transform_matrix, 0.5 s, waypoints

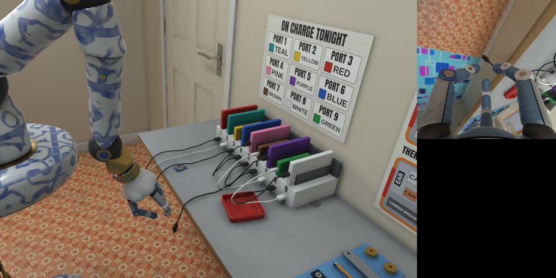R 400 -152 790, 47 -4 -88, 88 -8 47, 28, tips 0 -22 147, 19 11 147, -19 11 146. Base. Camera 198 -784 1367, 42 77 -47, 89 -46 4
matrix: 0.088 0.879 0.469 0.400 0.996 -0.076 -0.044 -0.152 -0.003 0.471 -0.882 0.790; gripper: 0.028; thumb: 0.000 -0.022 0.147; index: 0.019 0.011 0.147; middle: -0.019 0.011 0.146
base: 0.000 0.000 0.000

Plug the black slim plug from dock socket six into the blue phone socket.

matrix: 0.376 0.835 0.402 0.422 0.918 -0.278 -0.281 -0.147 -0.123 0.475 -0.872 0.751; thumb: 0.000 -0.021 0.147
